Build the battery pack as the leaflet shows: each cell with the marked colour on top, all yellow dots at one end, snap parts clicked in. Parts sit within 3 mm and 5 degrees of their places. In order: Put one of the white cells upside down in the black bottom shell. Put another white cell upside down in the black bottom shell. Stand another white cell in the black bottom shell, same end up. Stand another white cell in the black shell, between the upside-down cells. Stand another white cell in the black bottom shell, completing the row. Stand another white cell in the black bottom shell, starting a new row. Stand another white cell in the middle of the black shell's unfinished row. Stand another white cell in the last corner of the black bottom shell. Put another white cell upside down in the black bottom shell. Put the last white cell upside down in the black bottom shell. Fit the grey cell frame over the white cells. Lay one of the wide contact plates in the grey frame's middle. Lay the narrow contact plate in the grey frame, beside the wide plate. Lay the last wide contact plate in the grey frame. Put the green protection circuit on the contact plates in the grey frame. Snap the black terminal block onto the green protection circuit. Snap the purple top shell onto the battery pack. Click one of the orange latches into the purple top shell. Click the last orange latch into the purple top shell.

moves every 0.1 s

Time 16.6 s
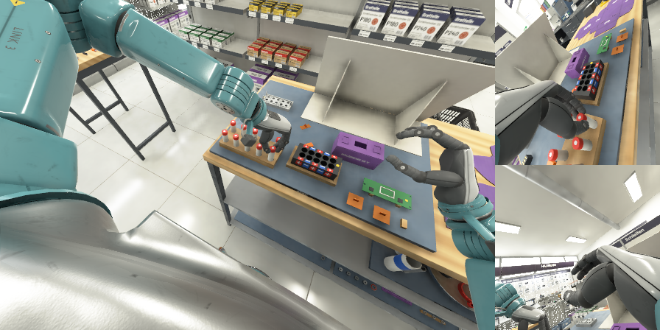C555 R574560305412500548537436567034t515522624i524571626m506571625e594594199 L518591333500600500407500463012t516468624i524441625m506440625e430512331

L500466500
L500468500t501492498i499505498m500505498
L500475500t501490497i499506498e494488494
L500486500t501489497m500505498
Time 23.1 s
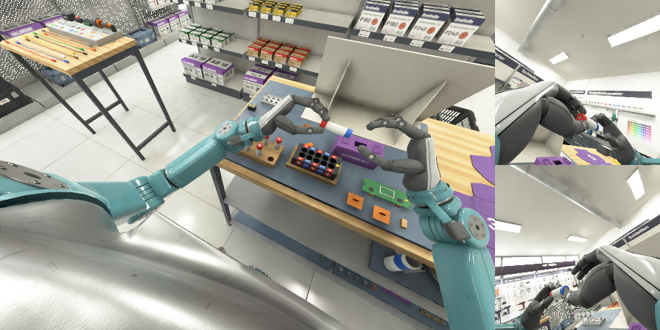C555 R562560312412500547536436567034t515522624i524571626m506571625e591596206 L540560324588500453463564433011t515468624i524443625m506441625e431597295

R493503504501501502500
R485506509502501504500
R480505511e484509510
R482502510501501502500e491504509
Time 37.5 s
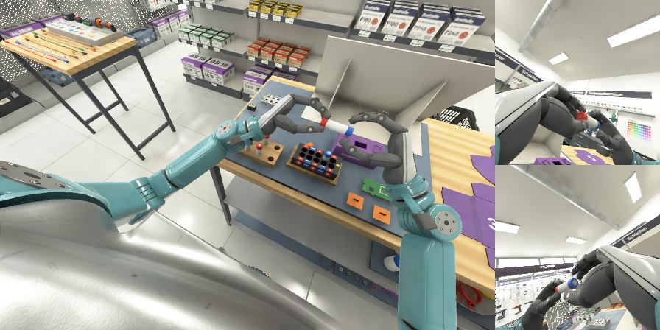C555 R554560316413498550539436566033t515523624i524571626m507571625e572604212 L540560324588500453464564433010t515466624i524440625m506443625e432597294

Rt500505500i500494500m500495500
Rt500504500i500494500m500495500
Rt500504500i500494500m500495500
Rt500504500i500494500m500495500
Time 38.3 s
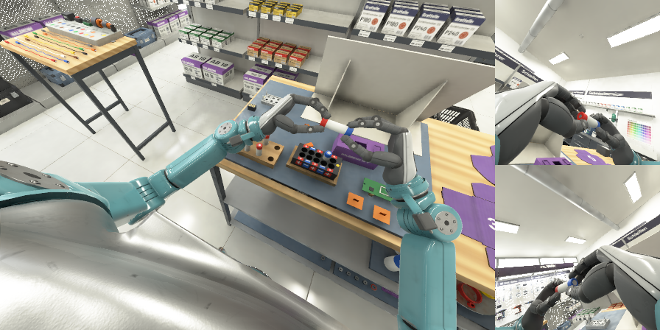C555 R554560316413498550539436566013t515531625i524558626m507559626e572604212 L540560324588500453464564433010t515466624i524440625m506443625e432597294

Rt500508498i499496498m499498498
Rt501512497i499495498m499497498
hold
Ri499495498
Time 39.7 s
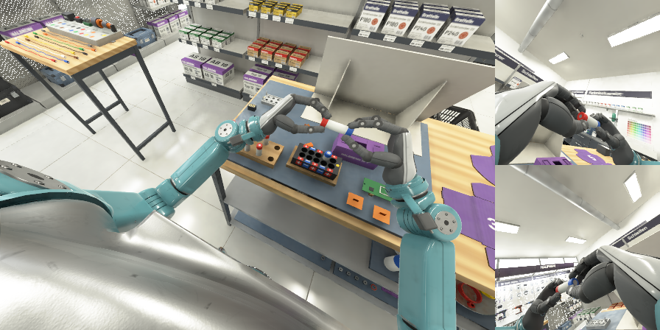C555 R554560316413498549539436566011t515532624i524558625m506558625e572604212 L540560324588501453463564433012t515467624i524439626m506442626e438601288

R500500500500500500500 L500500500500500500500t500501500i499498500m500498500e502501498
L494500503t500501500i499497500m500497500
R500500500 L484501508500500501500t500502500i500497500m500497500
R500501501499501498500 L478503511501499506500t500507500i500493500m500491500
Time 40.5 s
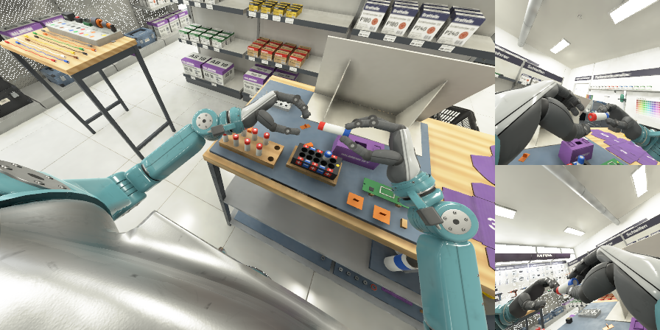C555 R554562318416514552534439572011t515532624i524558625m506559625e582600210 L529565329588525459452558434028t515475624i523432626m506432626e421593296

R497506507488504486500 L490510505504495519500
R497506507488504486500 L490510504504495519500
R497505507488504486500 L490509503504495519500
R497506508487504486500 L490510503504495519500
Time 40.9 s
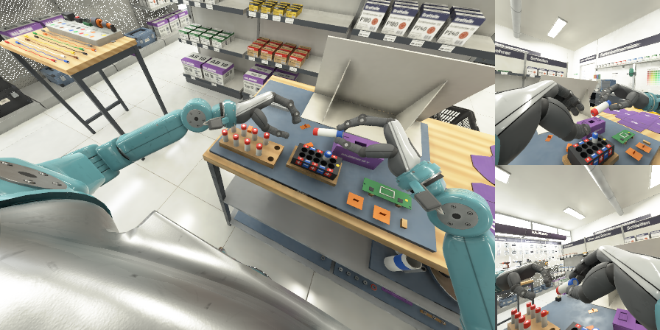C555 R553566320424540551526446580011t515532624i524558625m506559625e595593212 L525570331580551468443548433028t515475624i523432626m506432626e408578305

R498506509487504486500 L491510504504495519500
R498506509488504486500 L491510505505495518500
R497506508488504486500 L491510504505495518500
R496506508488504486500 L491511504504495519500
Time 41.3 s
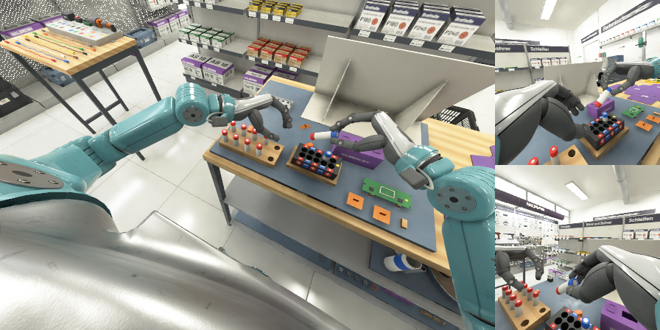C555 R552569323435560547521455587011t515532624i524558625m506559625e595590221 L521574332568569476437538432028t515475624i524432626m506432626e407574308

R496506509487504486500t502512496i499493498 L491511504504495519500
R496507509487504486500 L492511504505495519500
R496507509488504486500 L492511503505495519500
R496507509488504486500 L492511503504495519500
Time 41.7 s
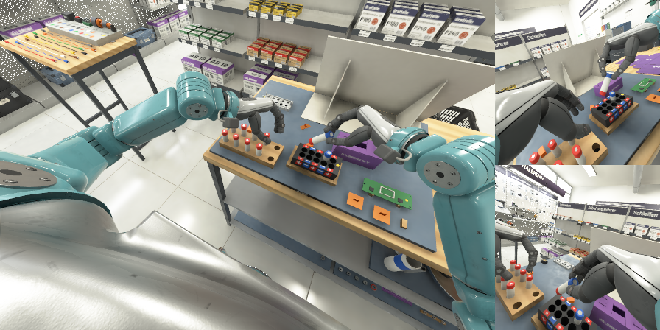C555 R551573327454581536519469593010t515533624i524558626m506559625e595586232 L516581335545588486434523429028t515475624i524432626m506432626e410572313

R496507509488504486500 L492511503504495519500
R496507509488503486500 L492511503505495519500
R496507509487503486500 L492511503505495519500
R496507509487504486500 L493512503504495519500
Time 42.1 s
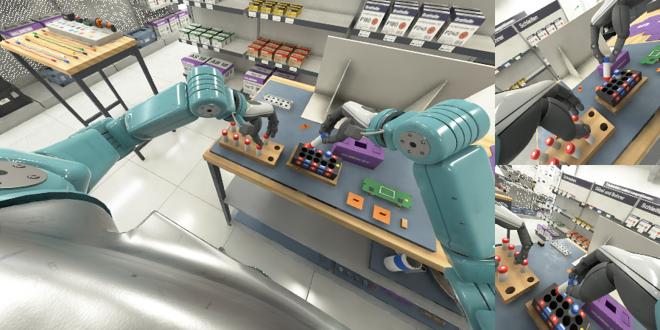C555 R550576330471593524518481596010t515533624i524558626m506559625e593578245 L512585336523597494434511425028t515475624i524432626m506432626e417570318

R495508509488504486500 L493514504504495519500
R495508509488504486500e494474527 L494517503504496516500
R495508509488503486500e496469526 L495521502502498510500
R497508508490503488500e496472522 L497518501501499505500
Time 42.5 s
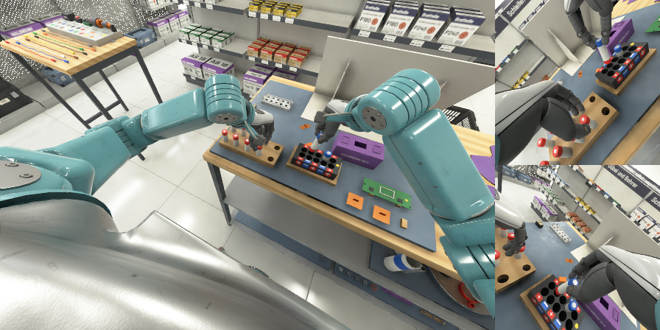C555 R549581334494600506522496598010t515533624i524558626m506559625e590568256 L509593338501600500438500422028t515475624i524432626m506432626e424571321

R497510506492503491500e495481515 L499510500
R499508504495502495500e496489509 L500503500500500501500
Rt501512496
hold
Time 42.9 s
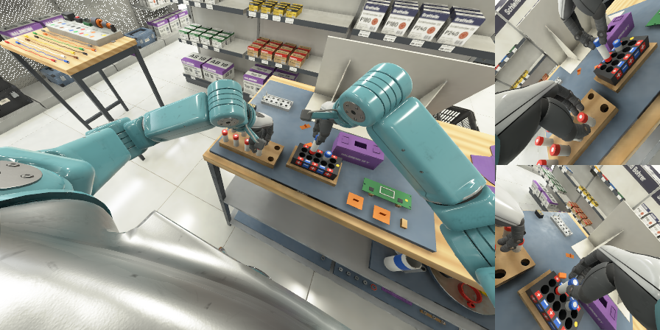C555 R549583335500600500524500597010t515533624i524558626m506559625e589563261 L508595338500600500438500422028t515475624i524432626m506432626e424571320

hold
hold
hold
hold
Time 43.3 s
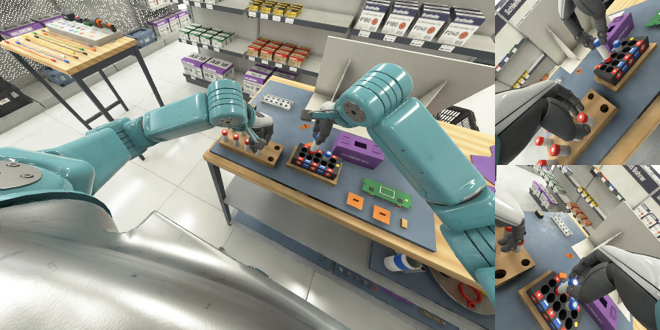C555 R549583335500600500524500597010t515533624i524558626m506559625e589563261 L508595338500600500438500422028t515475624i524432626m506432626e424571320

hold
hold
hold
R499501501
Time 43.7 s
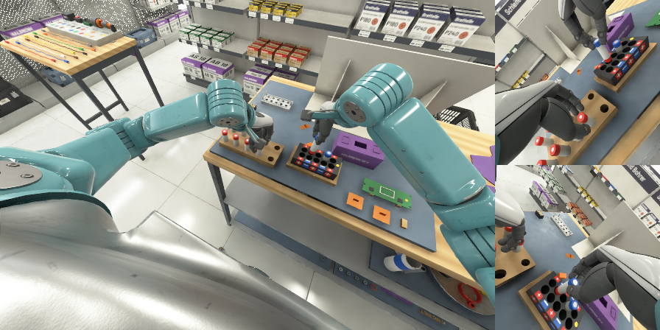C555 R549583335500600500524500597010t515533624i524558626m506559625e589563261 L508595338500600500438500422028t515475624i524432626m506432626e424571320

hold
R499501501
R500501501
R500503500
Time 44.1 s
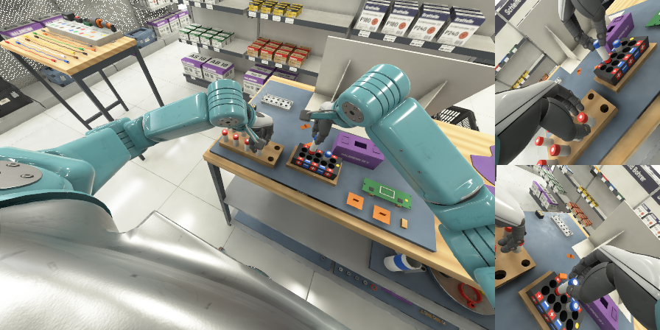C555 R549584335500600500524500597010t515533624i524558626m506559625e588563261 L508595338500600500438500422028t515475624i524432626m506432626e424571320

R500503500
R500504500
R500503500
R500502500
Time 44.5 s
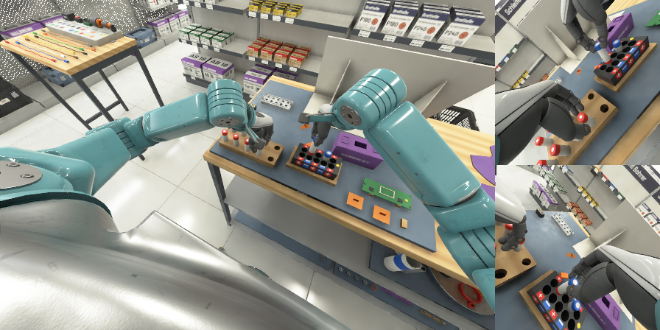C555 R549585335500600500524500597010t515533624i524558626m506559625e588564260 L508595338500600500438500422028t515475624i524432626m506432626e424571320

hold
hold
R500509498502500500500
R500518497503500500500
R500521498t502512497i498492497
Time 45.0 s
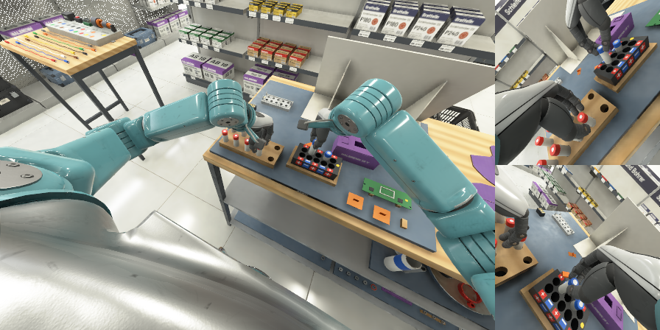C555 R549589335500600502524498597010t515533624i524558626m506559625e589566258 L508595338500600500438500422028t515475624i524432626m506432626e424571320

R501519500501500500500
R500512500
hold
R500500500
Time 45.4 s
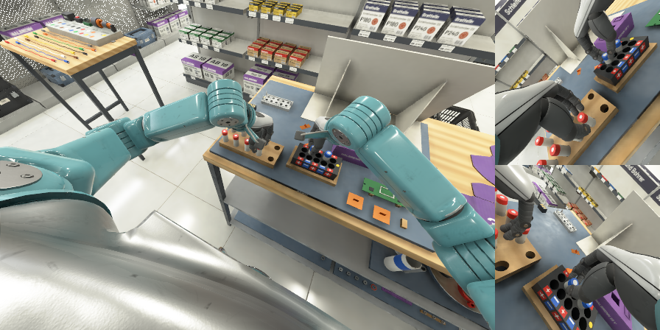C555 R549594335500600503524497597011t515533624i524557626m506559625e589569257 L508595338500600500438500422028t515475624i524432626m506432626e424571320

hold
hold
L501500499
hold
hold
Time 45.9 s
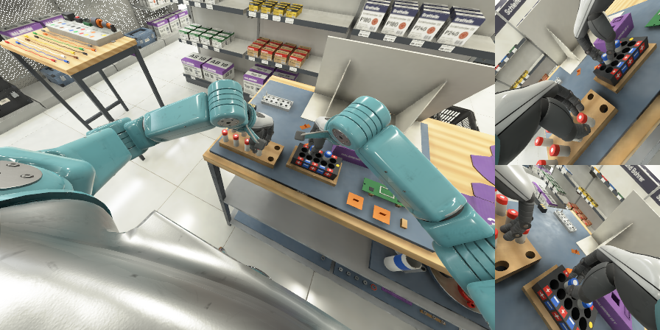C555 R549594335500600503524497597011t515533624i524557626m506559625e589569257 L509595338500600500438500422028t515475624i524432626m506432626e424571320

hold
Rt501506498i499496499m500497499 Lt501494500i500506500m500506500
Rt500499500i500499500m500499500
Ri500501500m500501500 Li500506500m500506500
R500498500t500499500i500502500m500502500 Lt500496500i500506500m500506500
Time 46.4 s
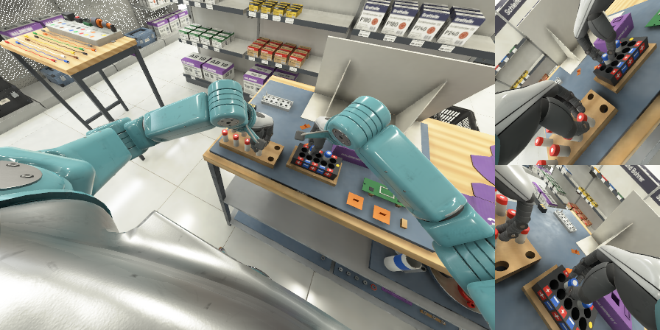C555 R549594335500600503524497597014t515531624i524559626m506559625e589569257 L509595338500600500438500422016t515469624i524438626m506438626e424571320

R500489499t500499500i500503500m500503500 Lt500496500i500506500m500506500
R503479497500499500500t500498500i500503500m500503500 Lt500496500i500506500m500506500
R511473488500494500500t500497500i500504500m500504500 Lt500498499i500502499m500502499
R522473477499490500500t500498500i500505500 Lt500492497i499504498m500503498
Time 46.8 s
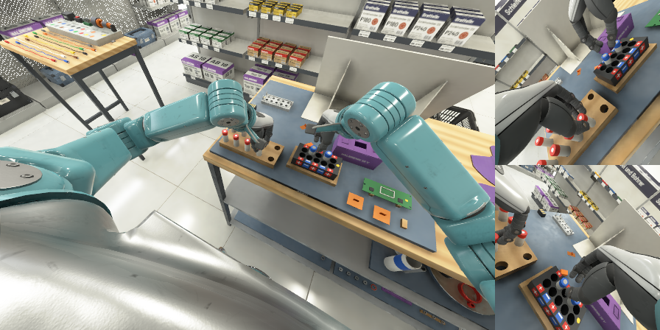C555 R551587333500600503520497598019t515529624i524562626m506563625e592566256 L509595338500600500438500422012t515469625i524442626m506442626e424571320

R530476469499487500500e536490475 Lt501487496i499505498m500504497
R533479465499485500500m500501500 Lt501485496i499506498m500505497
R534481464499484500500 Li499507498m500506497
R534482463499484500500 L500498500
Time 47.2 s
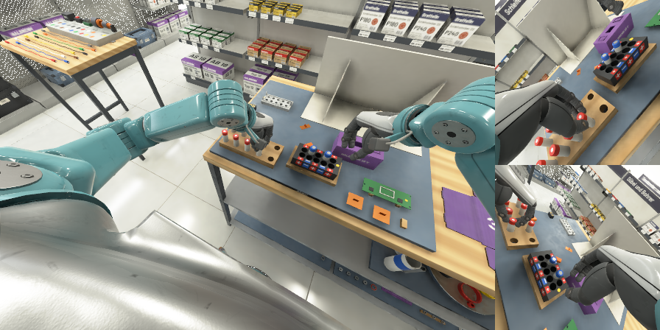C555 R565577317499600502497498600023t515528624i524566626m507565625e606563244 L509595338500600500438500422010t515467624i524441626m507442625e424571320

R534482463499485500500 L500487500
R534483463499485500500 L502475500t502487496
R534483463499484499500 L513467500500498500500
R535482464498484499500 L527465500500496500500
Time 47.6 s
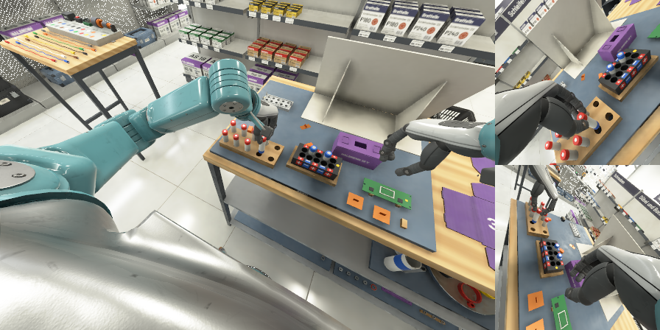C555 R579569302500600502475498597023t515528624i524566626m507565625e618559227 L512584338500600500439500421010t515467624i524441626m507442625e429569323

R534482465498485500500 L542472499500494500500
R532484466499486500500 L551482499500493500500
R526487472499488500500 L555488499501492500500
R520490479499491500500 L553490499501492500500
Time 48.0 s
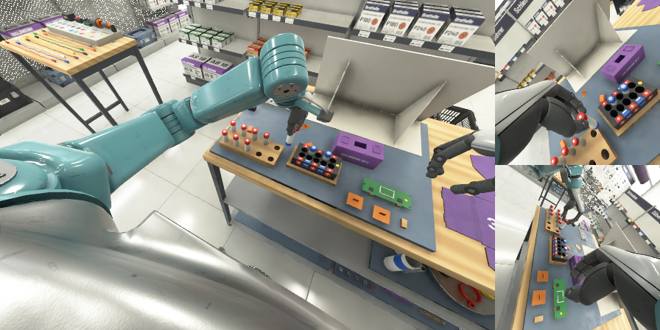C555 R591563289500600501457499590023t515528624i524566626m507565625e623553212 L533577337500600500448500415010t515467624i525441626m507442625e454565327

R511494489499495500500 L543494499500494500500e544488497
L531499500500496499500e528491497
L516501500501498499500
L505501500
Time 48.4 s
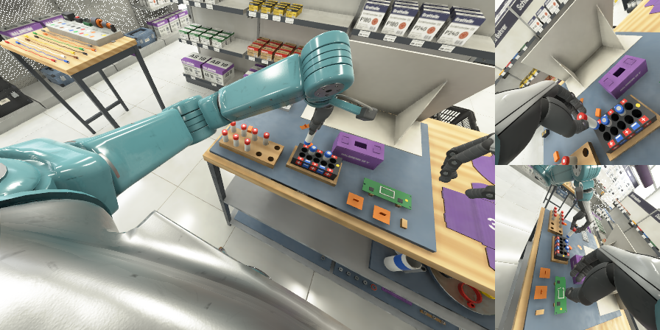C555 R593562287500600500455500589023t515528624i524566626m507565625e624552209 L544576337500600500452500412010t515467624i525441626m507442625e468561326

hold
hold
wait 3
L500501500
L500504500t502487496i498508497
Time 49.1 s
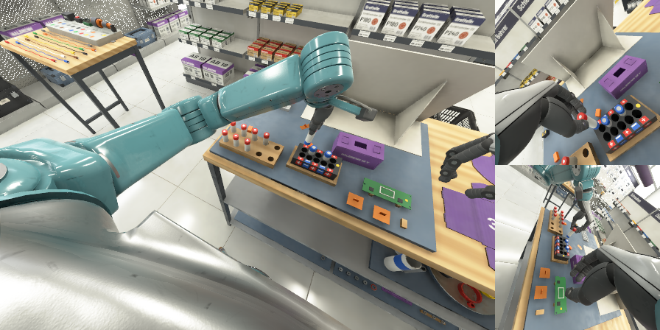C555 R593562287500600500455500589023t515528624i524566626m507565625e624552209 L544576337500600501452501412010t515467624i525441626m507442625e468561326

L500509500
L500513500
L500514499
L500513499
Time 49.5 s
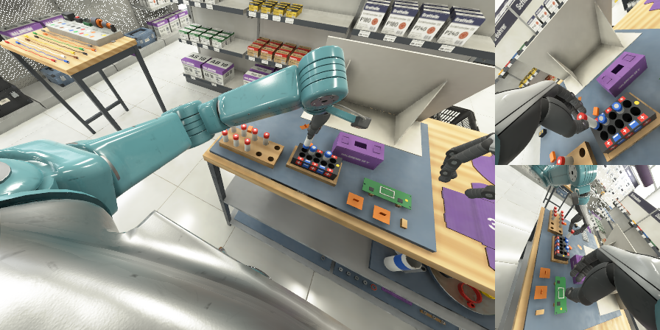C555 R593562287500600500455500589023t515528624i524566626m507565625e624552209 L544580337500600500452500412010t516467624i524441626m507442625e466564325

L500509500
L500505500
L500503500
L500503500
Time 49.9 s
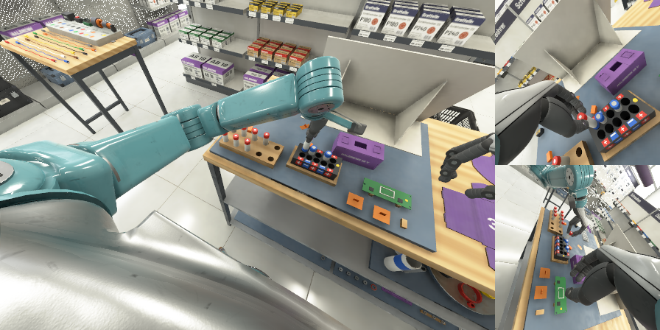C555 R593562287500600500455500589023t515528624i524566626m507565625e624552209 L544584337500600500452501412010t516467624i524441626m507442625e466565324

L500503500
L500503500
L500502500
L500501500
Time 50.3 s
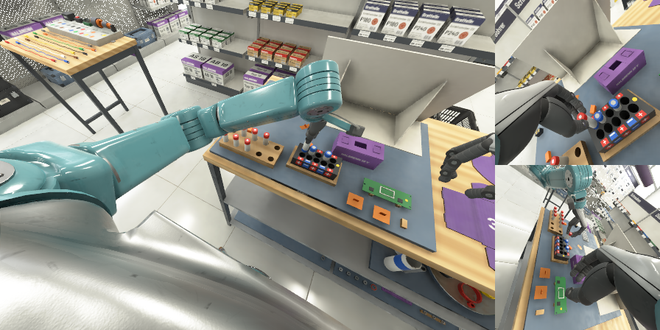C555 R593562287500600500455500589023t515528624i524566626m507565625e624552209 L544585337500600501452501412010t516467624i524441626m507442625e465566324

hold
hold
L499509500499500499500
L498517501499500497500
L498521501
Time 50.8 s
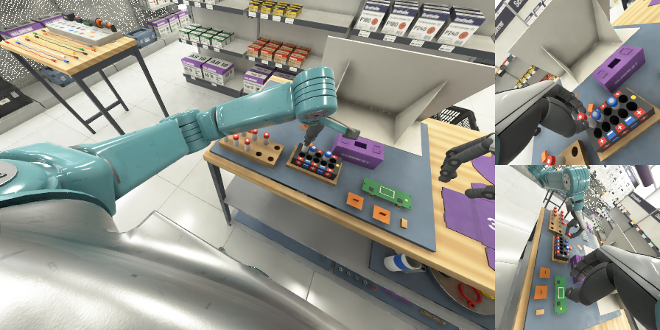C555 R593562287500600500455500589023t515528624i524566626m507565625e624552209 L544588337502600499452500412010t516467624i524441626m507442625e463568323

L499519501
L501512500
hold
L500500500
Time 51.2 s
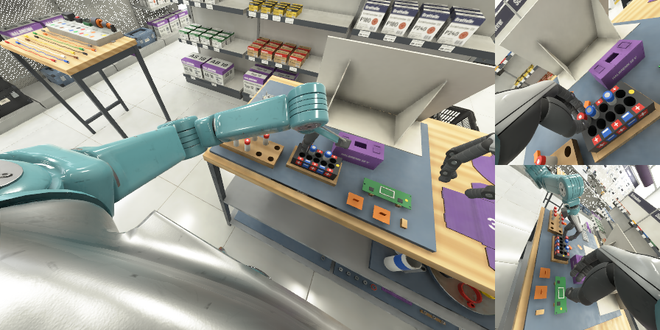C555 R593562287500600500455500589023t515528624i524566626m507565625e624552209 L544594337503600500452501412010t516467624i524441626m507442625e462571322

hold
hold
Lt502493498i499504499m500503499
Lt500499500i500501500m500501500
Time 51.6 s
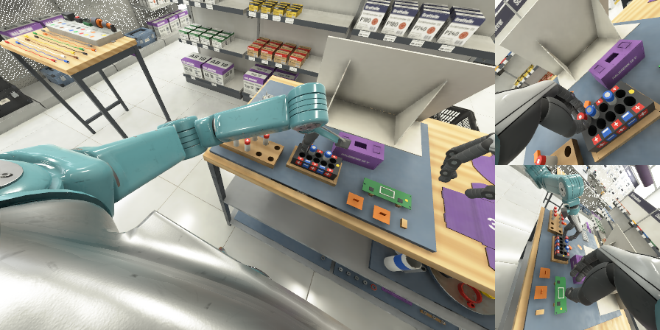C555 R593562287500600500455500589023t515528624i524566626m507565625e624552209 L544594337503600500452501412010t516467624i524441626m507442625e462571322

Lt500501500i500499500m500499500
L500498500t500502500i500499500m500498500
L500490500t500502500i500498500m500497500
L497482501t500502500i500497500m500497500
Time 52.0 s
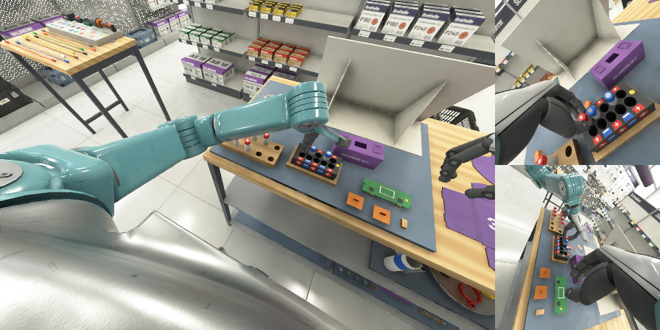C555 R593562287500600500455500589023t515528624i524566626m507565625e624552209 L544592337503600500452501412015t516470625i525439626m507439626e462570323

L483482507t500507500i500491500m500491500
L468488513500500501500t500508500i499490500m500490500e472494509
L458497517e461497508
L455504518500500501500e456500504
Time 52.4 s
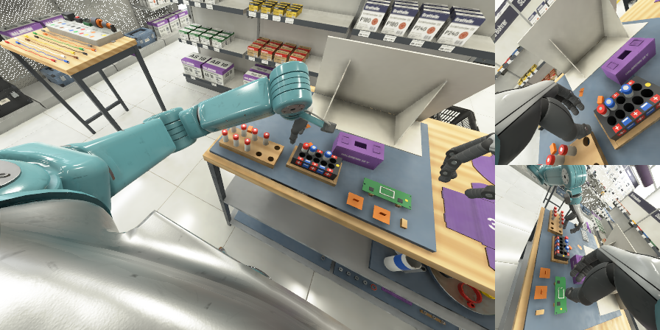C555 R593562287500600500455500589023t515528624i524566626m507565625e624552209 L533587342502600500452501412032t516477625i524430626m507430626e452568326

L455509518500500502500e455501500
L459511517
L471516512
L485518506
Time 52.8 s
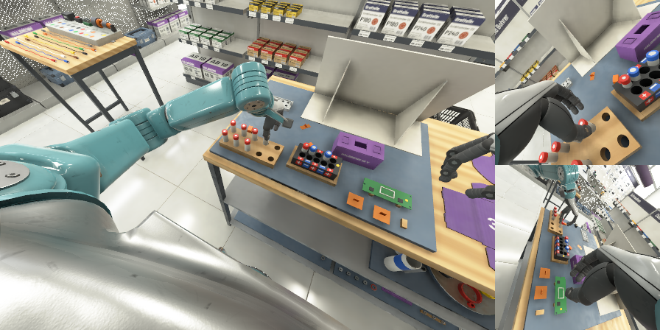C555 R593561287500600500455500589023t515528624i524566626m507565625e624552209 L516592349501600500452500412034t516478625i524429626m507428626e435569325

L495512502
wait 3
L500500500
hold
hold
Lt500493500i500507500m499506500
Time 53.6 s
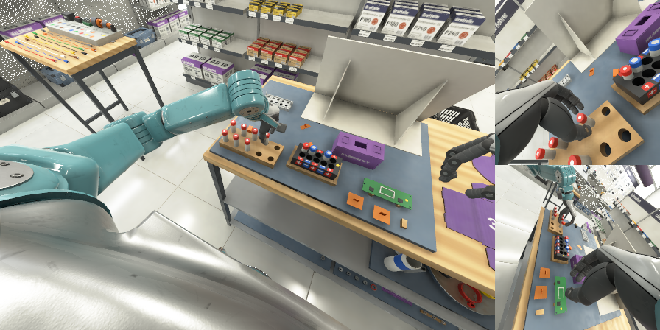C555 R593562287500600500455500589023t515528624i524566626m507565625e624552209 L515595349501600500452500412034t516478625i524429626m507428626e433570324

hold
Li500508499m500506499
Lt499495499i500508499m500506499
Lt499495500m500506500
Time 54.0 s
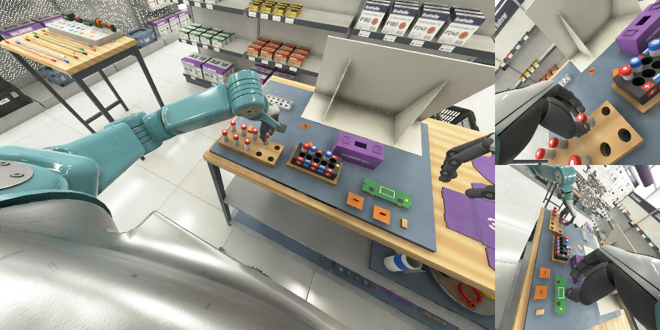C555 R593562287500600500455500589023t515528624i524566626m507565625e624552210 L515595349501600500452500412019t515471625i524438625m506436625e433570324

Li500505500
Lt500496500m500505500
Lt500501500i500499500m500506500
Lt501496499i500502499m500501499
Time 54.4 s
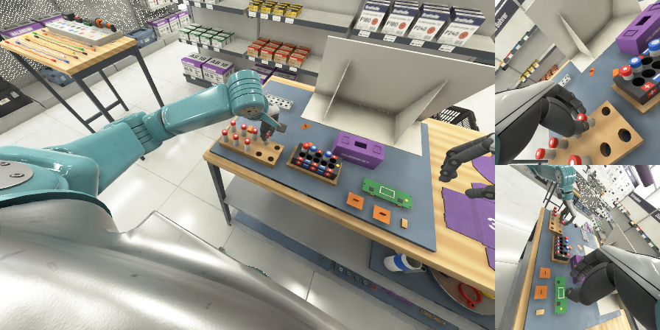C555 R593562287500600500455500589023t515528624i524566626m507565625e624552210 L515595349501600500452500412013t515469625i524441626m506441626e433570324

Lt501491497i499504498m500502498
Lt501489497
Lt501490497i499505499m500504498
L500494500
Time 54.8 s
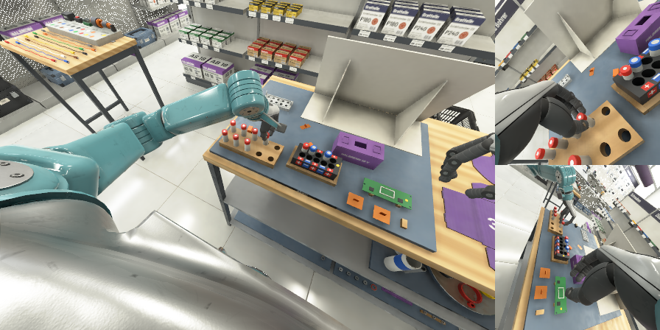C555 R593562287500600500455500589023t515528624i524566626m507565625e624552209 L515595349501600500452500412011t515467624i524441625m507440625e433570324

L500483500t501490497
L507471498i499506498
L518464493m499505498
L529463488
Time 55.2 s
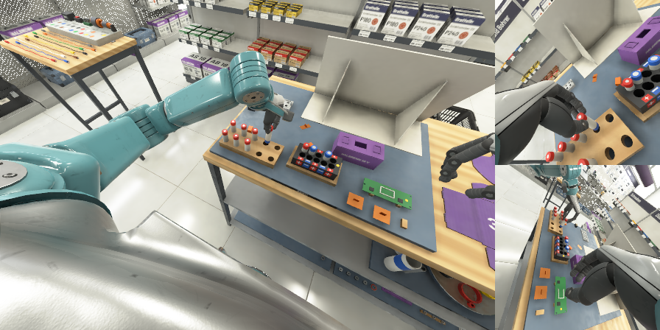C555 R593562287500600500455500589023t515528624i524566626m507565625e624552209 L518585348501600500452500412011t515467624i524441625m507440625e439566326

L537465484t501489497m499506498
L542472481t501487497i499507498e550481506
L545481479t501487496e546476504
L547491479e544480499
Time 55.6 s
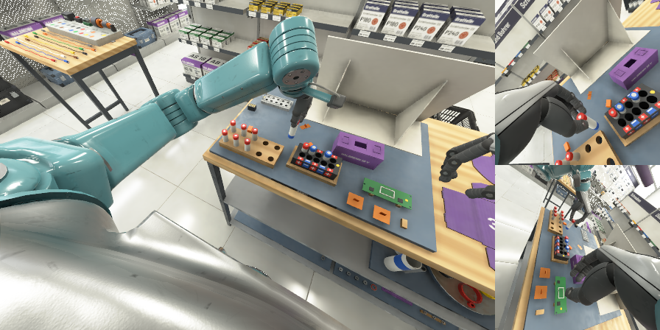C555 R593562287500600500455500589023t515528624i524566626m507565625e624552210 L535573340500600500452500412010t515466624i525442626m506441625e459558329

L547501479m500506497e543488493
L541508481e535490493
L531510486e523488496
L519508492e512490498
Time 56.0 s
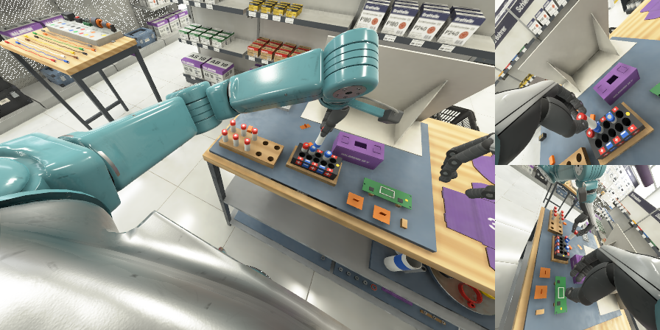C555 R593562287500600500455500589023t515528624i524566626m507565625e624552210 L551575333500600500452500412010t514466624i525442626m506441625e473553327

L508504497
hold
hold
hold
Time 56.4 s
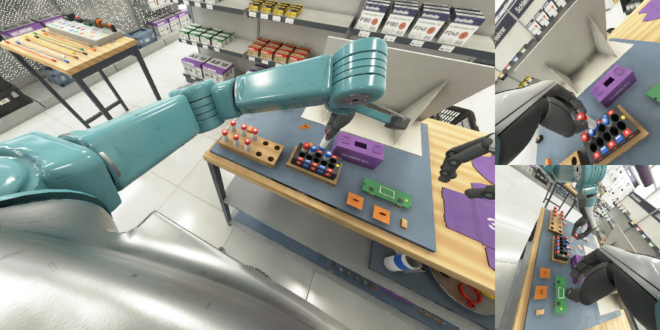C555 R593562287500600500455500589023t515528624i524566626m507565625e624552209 L554576332500600500452500412010t514466624i525442626m506441625e474552327

Lt502488496i498508497
hold
hold
L501501500
